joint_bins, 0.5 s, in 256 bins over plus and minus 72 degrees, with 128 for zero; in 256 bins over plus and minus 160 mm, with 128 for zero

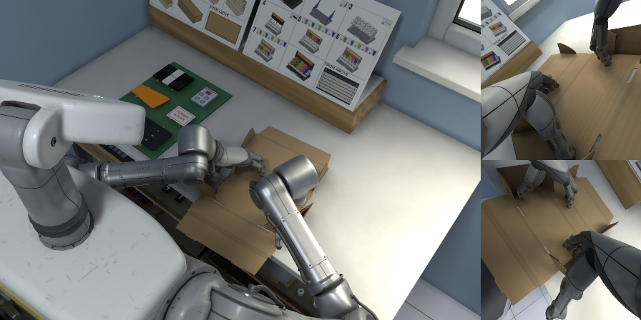R joints 28 27 -45 119 37 -103 42, 484 -101 829, -43 -14 -89, 82 35 -45, 104, tips 8 -21 127, 25 123 129, 7 124 129, -11 123 125. L joints 23 28 -47 109 19 -67 34, 574 74 791, -2 -6 -100, -89 46 -1, 104, tips 8 20 127, 25 -123 128, 6 -124 128, -12 -124 125. Torso joints 757. Base. Camera -95 -352 1854, 54 34 -77, 55 -84 1

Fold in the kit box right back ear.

134 124 130 117 133 132 125 255 128 128 128 128 128 128 128 128 128 128 128 128 128 128 128 128 128 128 128 255 128 128 128 128 128 128 128 128 128 128 128 128 128 128 128 128
